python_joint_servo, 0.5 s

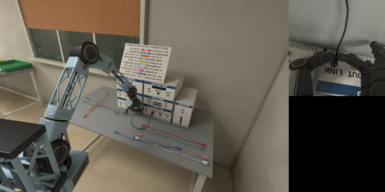R joints 10 34 -15 106 27 21 -128, 756 -270 53, 35 -12 -93, 12 99 -8, 3, tips 0 -17 159, 30 94 177, 0 10 161, -30 95 177. Torso joints 395. Base. Camera -340 -492 774, 88 13 -45, 16 -99 4
arm.servo_j([0.171, 0.594, -0.266, 1.850, 0.468, 0.363, -2.240])
arm.gripper.move(0.003)
arm.move_thumb(0.000, -0.017, 0.159)
arm.move_index(0.030, 0.094, 0.177)
arm.move_middle(0.000, 0.010, 0.161)
arm.move_ring(-0.030, 0.095, 0.177)
torso.move(0.395)
base.move(0.000, 0.000, 0.000)

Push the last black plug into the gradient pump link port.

arm.servo_j([0.169, 0.613, -0.266, 1.813, 0.462, 0.379, -2.231])
arm.gripper.move(0.000)
arm.move_thumb(0.000, 0.002, 0.147)
arm.move_middle(0.000, -0.016, 0.142)
